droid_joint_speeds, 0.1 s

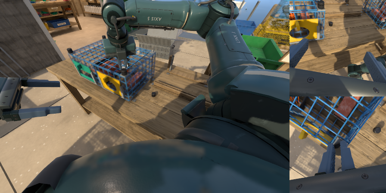R joints 112 49 -98 109 -91 91 81, 481 -225 251, 28 -11 -95, -39 -92 0, 12. L joints 48 30 -28 106 -76 82 -39, 424 40 271, -11 -89 -44, -99 13 -2, 110. Torso joints 311. Base. Head -38 48. Camera 91 -48 497, 53 -41 -74, -62 -79 0

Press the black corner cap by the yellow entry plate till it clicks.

[0.07, 0.00, -0.25, 0.04, -0.02, -0.20, 0.05, 0.89, -0.01, 0.00, 0.00, -0.01, 0.00, 0.00, -0.01, 0.00, 0.005, 0.000, 0.000, 0.00, 0.00, 0.00]
